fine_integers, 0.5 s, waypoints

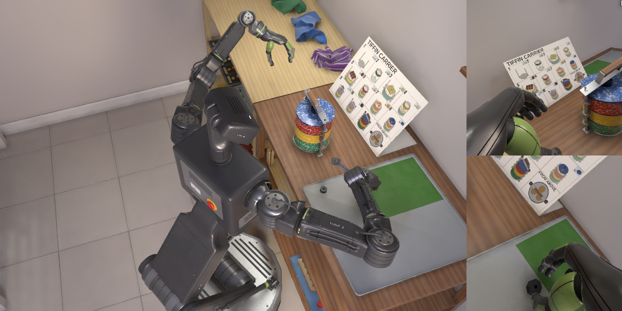R 457 -283 862, -1 0 -100, 100 -2 -1, 33, tips 15 24 124, 24 71 125, 6 72 125, -10 40 66, -22 39 59. L 587 279 1069, -14 -44 -89, -77 62 -18, 60, tips 15 -9 125, 21 -85 125, 4 -84 125, -12 -85 122, -27 -87 109. Base. Camera -470 -662 2286, 38 47 -80, 74 -67 -4
45710,-28300,86240,-22413,-21866,169,3306,1546,2350,12410,2359,7128,12517,624,7185,12479,-968,4035,6576,-2170,3932,5918,58670,27864,106911,11493,-25324,5001,6034,1510,-929,12452,2094,-8485,12544,412,-8442,12540,-1240,-8512,12162,-2721,-8657,10944,0,0,0

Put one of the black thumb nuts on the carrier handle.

45658,-28423,84237,-22406,-21883,151,2275,1458,2867,12411,2359,6494,12519,623,6559,12479,-969,4053,6492,-2183,3979,5855,58707,27870,106887,11487,-25315,5015,6037,1485,-929,12448,2091,-8524,12514,407,-8464,12535,-1245,-8552,12163,-2716,-8642,10948,0,-17,-4
